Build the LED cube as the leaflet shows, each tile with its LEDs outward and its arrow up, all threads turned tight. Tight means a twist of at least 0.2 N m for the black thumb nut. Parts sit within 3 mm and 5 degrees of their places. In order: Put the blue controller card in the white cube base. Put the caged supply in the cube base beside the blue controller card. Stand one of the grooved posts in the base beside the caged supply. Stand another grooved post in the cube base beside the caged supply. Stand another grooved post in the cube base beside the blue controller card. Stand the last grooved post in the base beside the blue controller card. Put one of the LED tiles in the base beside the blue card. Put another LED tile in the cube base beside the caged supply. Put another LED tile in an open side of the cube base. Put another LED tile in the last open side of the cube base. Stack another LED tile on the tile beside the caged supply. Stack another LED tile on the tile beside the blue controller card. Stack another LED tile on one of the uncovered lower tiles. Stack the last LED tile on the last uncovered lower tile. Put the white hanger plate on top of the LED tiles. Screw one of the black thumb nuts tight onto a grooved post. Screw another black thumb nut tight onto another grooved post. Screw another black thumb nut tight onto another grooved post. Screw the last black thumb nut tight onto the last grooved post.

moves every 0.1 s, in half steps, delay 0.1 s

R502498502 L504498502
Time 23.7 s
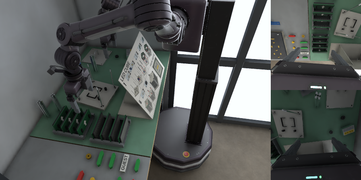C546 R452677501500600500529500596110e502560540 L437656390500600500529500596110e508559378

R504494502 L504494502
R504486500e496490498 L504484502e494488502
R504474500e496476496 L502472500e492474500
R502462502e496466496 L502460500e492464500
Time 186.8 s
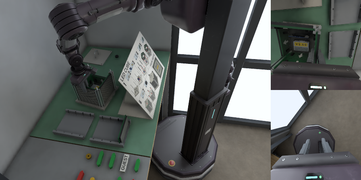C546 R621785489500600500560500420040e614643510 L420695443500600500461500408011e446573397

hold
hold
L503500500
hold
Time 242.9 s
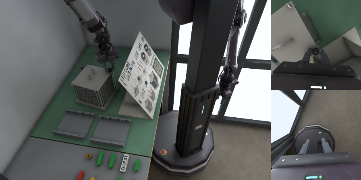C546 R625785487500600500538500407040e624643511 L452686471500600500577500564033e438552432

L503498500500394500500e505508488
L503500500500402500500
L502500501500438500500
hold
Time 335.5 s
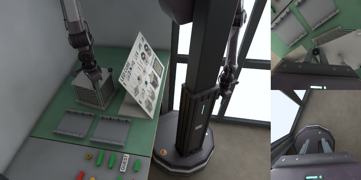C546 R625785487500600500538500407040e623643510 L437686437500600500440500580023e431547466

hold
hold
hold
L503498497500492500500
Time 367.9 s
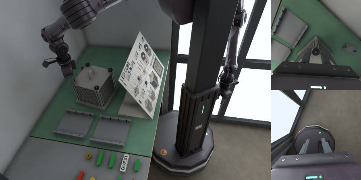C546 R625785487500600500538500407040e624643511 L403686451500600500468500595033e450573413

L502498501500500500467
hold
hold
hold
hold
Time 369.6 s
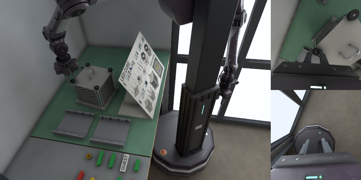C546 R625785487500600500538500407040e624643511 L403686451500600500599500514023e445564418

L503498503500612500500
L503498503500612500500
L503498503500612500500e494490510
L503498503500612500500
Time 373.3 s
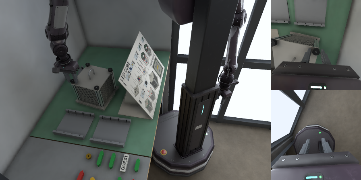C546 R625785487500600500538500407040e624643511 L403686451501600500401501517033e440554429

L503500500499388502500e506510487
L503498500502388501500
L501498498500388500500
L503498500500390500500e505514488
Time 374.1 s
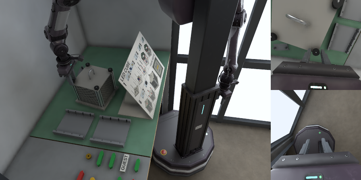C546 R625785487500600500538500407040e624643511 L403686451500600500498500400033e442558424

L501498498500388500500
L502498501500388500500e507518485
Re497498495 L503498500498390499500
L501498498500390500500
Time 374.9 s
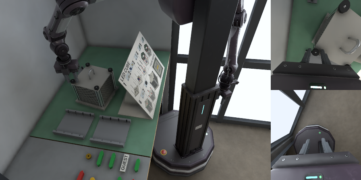C546 R625785487500600500538500407040e624643511 L403686452500600500599500512033e445563419

Re500500500 L501498498500388500500
L503498500501388498500
L503498500500390500500
L503498500500390500500
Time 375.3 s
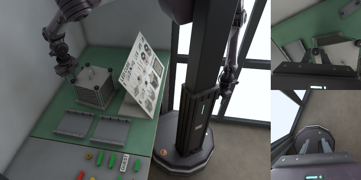C546 R625785487500600500538500407040e624643511 L403686451500600500556500583033e447567416

L503498500500388500500
L501498498500388500500e512524489
L502500501500418500500
L502498501500466500500
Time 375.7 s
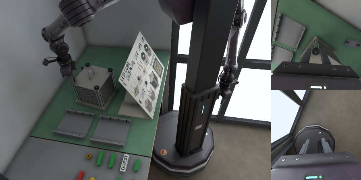C546 R625785487500600500538500407040e624643511 L403686451500600500477500597033e449571414

L503498500500494500500
hold
L503498500500500500467
hold
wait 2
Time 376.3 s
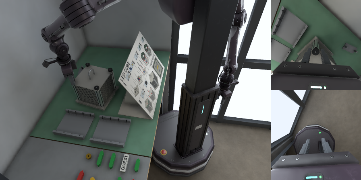C546 R625785487500600500538500407040e624643511 L403686451500600500469500595033e450572413

hold
hold
hold
L502498501500530500500
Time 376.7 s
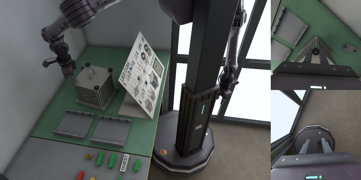C546 R625785487500600500538500407040e624643511 L403686451500600500469500595024e450572413

L502498501500576500500
L502498501500604500500e489482509
L502498501500610500500
L502498501500610500500
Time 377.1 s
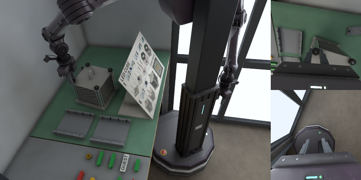C546 R625785487500600500538500407040e624643511 L403686451500600500528500596024e448570415

L502498501500612500500
L503498503500612500500e492486509
L503498503500612500500
L503498503500612500500
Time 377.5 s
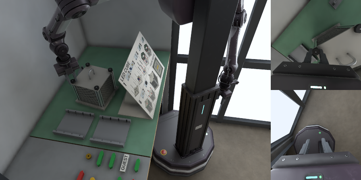C546 R625785487500600500538500407040e624643511 L403686451500600500591500542024e446565417

L503498503500612500500
L503498503500612500500e492488512
Re500500503 L503498503500612500500
L503498503501610498500
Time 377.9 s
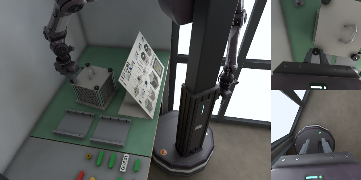C546 R625785487500600500538500407040e624643511 L403686451500600499591500459024e444562420

L504498501501610498500e494490510
L504498501500612500500
L504498501500612500500
L504498501500612500500e495490509
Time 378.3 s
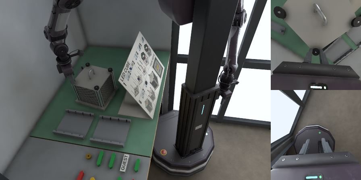C546 R625785487500600500538500407040e624643511 L403686451500600500528500404023e443559422

L504498501500612500500
L503498503500612500500
L503498503500612500500e495494509
L503498503500610500500
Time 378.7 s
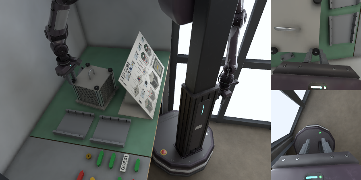C546 R625785487500600500538500407040e624643511 L403686451500600500446499416023e441557425

L504498501500610500500
L504498501500612500500
L504498501500612500500
L504498501500612500500e495498509
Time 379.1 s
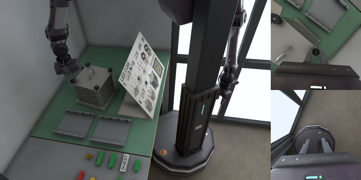C546 R625785487500600500538500407040e624643511 L403686451499600500401499486023e440554427

L504498501500612500500
L504498501500582500500
L504498501500536500500
hold
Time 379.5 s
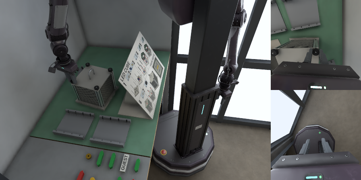C546 R625785487500600500538500407040e624643511 L403686451500600500414500552023e439553429

hold
L503498500500500500500
hold
hold
hold
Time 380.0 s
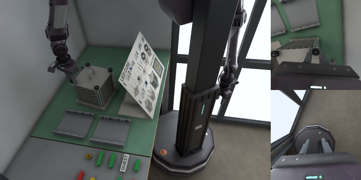C546 R625785487500600500538500407040e624643511 L403686451500600500415500553023e439553430

L503498500500500500500
hold
hold
hold
L503498500500500500510
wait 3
L503498500500498500500
L503498500500464500500
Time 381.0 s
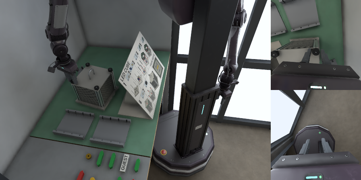C546 R625785487500600500538500407040e624643511 L403686451500600500415500553033e439553430

L503498500500418500500
L503498500500394500500
L503498500500388500500
L501498498500388500500e506510487
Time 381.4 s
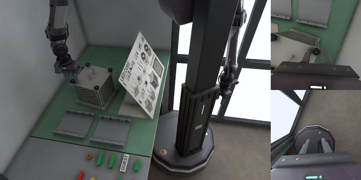C546 R625785487500600500538500407040e624643511 L403686451500600500400500504033e440554428

L500498500499390502500
L503498500499390502500
L504500501500388500500e506512487
L502498501500388500500
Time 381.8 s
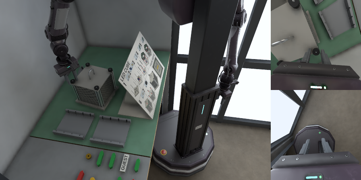C546 R625785487500600500538500407040e624643511 L403686451500600500431500427033e441556426

L503498500500390500500
L501498498500390500500
L503498500500388500500e507516485
L503498500500388500500
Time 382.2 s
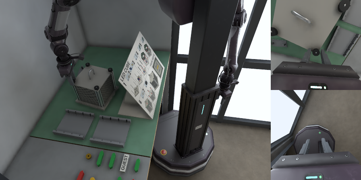C546 R625785487500600500538500407040e624643511 L403686451500600500510500400033e442558424

L503498500500388500500
L501498498500390500500
L500498500500390500500
L502498501500388500500e506516490
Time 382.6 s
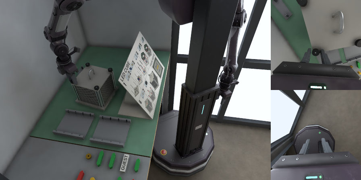C546 R625785487500600500538500407040e623643510 L403686451500600500582500442033e444561421

L503498500500388500500
L503498500500388500500
L503498500498390499500e506518490
L503500500498390499500
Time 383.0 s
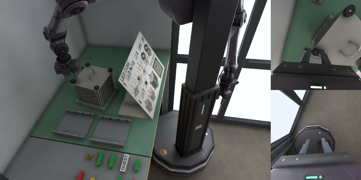C546 R625785487500600500538500407040e624643511 L403686452500600500597500525033e445563418

L503500500500388500500
L501498498500388500500
L501496498500390500500e510522488
L503498500500390500500
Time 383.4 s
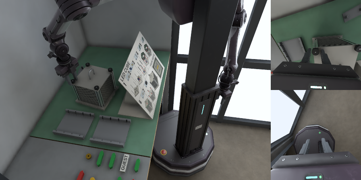C546 R625785487500600500538500407040e623643510 L403686451500600500545500589033e447567416

L502498501500390500500
L503498500500422500500
L502498501500468500500
hold
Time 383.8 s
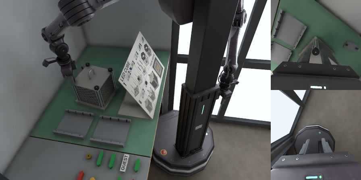C546 R625785487500600500538500407040e624643511 L403686451500600500472500596033e449571414

hold
L503498500500502500467
hold
hold
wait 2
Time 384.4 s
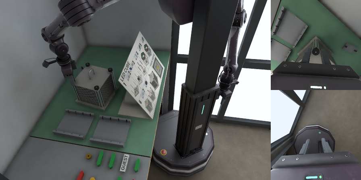C546 R625785487500600500538500407040e624643511 L403686451500600500470500595033e449571414

hold
hold
L502500501502534501500e500500500
L502500501502580501500
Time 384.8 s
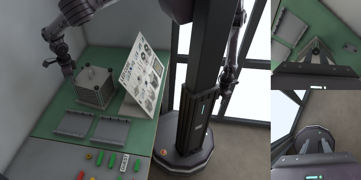C546 R625785487500600500538500407040e624643511 L403686451500600500473500596024e449571414

L502500501500606500500
L502500501500612500500e490482512
L503500503500612500500
L503500503500612500500
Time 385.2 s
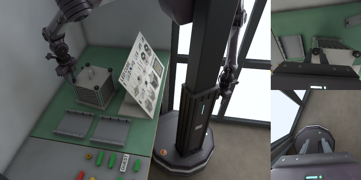C546 R625785487500600500538500407040e624643511 L403686451500600500550500587024e447568416

L503500503500612500500
L503500503500612500500e492488509
L503500503500612500500
L503500503500612500500
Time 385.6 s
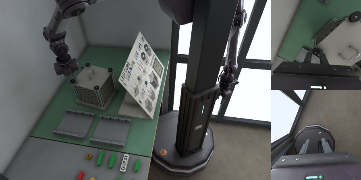C546 R625785487500600500538500407040e624643511 L403686451500600500598500519024e445564418

L503500503500612500500
L503500503500612500500e494488510
L504500501500612500500
L504500501500612500500
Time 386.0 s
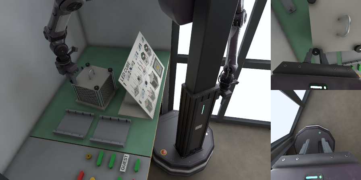C546 R625785487500600500538500407040e624643511 L403686451500600500578500438023e443561421

L504500501500612500500e494490510
L504498501501612498500
L504498501501612498500
L504500501500612500500e495492509
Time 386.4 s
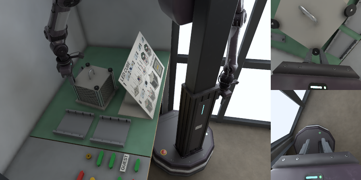C546 R625785487500600500538500407040e624643511 L403686451500600500504500400023e442558423

L504500501500612500500
L504500501500610500500
L504500501500612500500
L504500501500612500500e495494509
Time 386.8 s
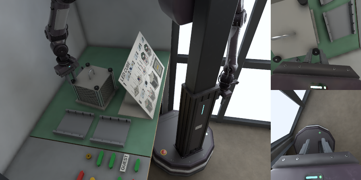C546 R625785487500600500538500407040e624643511 L403686451500600500427500432023e441556426

L504500501500612500500
L504500501500612500500
L504500501500612500500
L504500501500610500500e496498507
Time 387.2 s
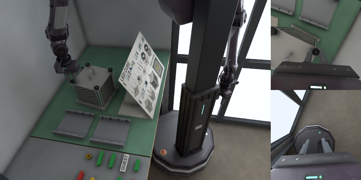C546 R625785487500600500538500407040e624643511 L403686451500600500401500511023e440554428

L504500501500578500500
L504498501500532500500
hold
hold
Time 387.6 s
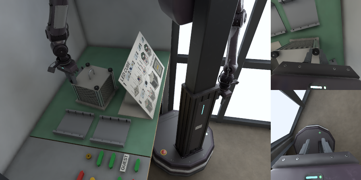C546 R625785487500600500538500407040e624643511 L403686451500600500416500554023e439553429

L504498501500498500510
hold
hold
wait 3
L501498498500486500500
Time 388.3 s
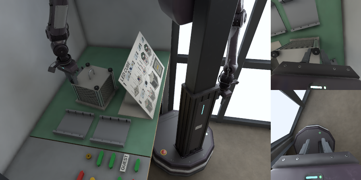C546 R625785487500600500538500407040e624643511 L404686452500600500416500554033e439553430

L500500497500446500500
L500500500500410500500
L500498500500396500500
L503496500500394500500
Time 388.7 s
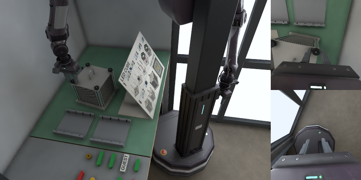C546 R625785487500600500538500407040e624643511 L403686452500600500402500519033e439554429

L503496500499392502500e506510487
L503498500499394502500
L501500498500394500500
L503498497500394500500
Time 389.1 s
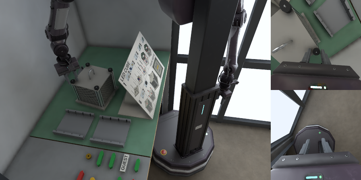C546 R625785487500600500538500407040e624643511 L403686452500600500419500441033e441556426

L503498500500394500500e507514485
L502498501500394500500
L502498501500394500500
L501498498500394500500
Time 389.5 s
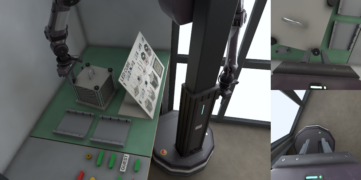C546 R625785487500600500538500407040e624643511 L403686452500600500488500401033e442558424

L503498500499394502500
L503498500499394502500
L503498500500394500500e506512490
L503498500500394500500
